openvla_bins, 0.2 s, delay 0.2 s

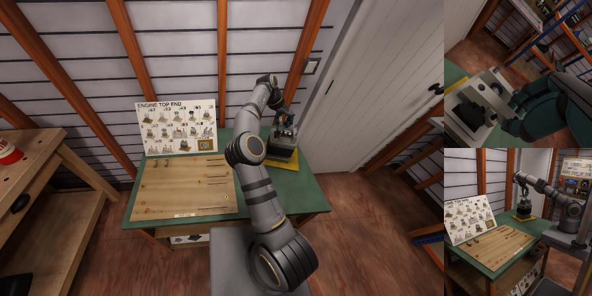R 271 -106 728, 0 66 75, 98 14 -12, 10, tips 13 27 104, 20 50 106, 5 50 105. Base. Camera 745, 0 -65 -76

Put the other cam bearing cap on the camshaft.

129 130 130 128 128 128 0 128 128 128 128 128 128 128 128 128 128 128 128
